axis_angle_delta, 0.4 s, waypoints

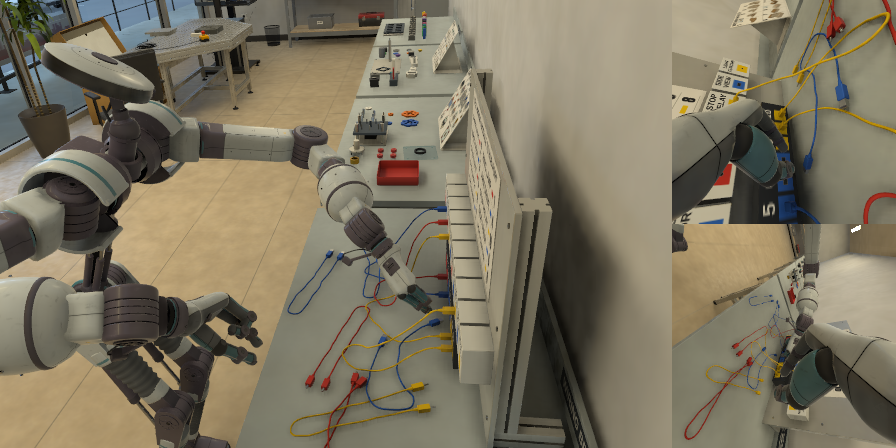R 535 -475 1143, 64 4 -76, 1 100 6, 8, tips 21 38 153, 23 79 155, 8 54 93. L 857 -60 929, 61 17 -78, -33 94 -6, 9, tips 21 -38 153, 24 -79 155, 8 -55 93. Base. Camera 837 -1181 1830, -15 85 -50, 99 14 -6

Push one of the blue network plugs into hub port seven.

right position: 0.0 0.0 -0.1; gripper: 0.9; thumb: 0.0 0.0 0.0; index: 0.0 0.0 0.0; middle: 0.0 0.0 0.0
left position: 1.7 0.2 -0.2; rotation: 0.02 -0.06 1.00 15.9; gripper: 0.9; thumb: 0.0 0.1 0.0; index: 0.0 0.0 0.0; middle: 0.0 0.0 0.0
base: 0.0 0.0 0.0
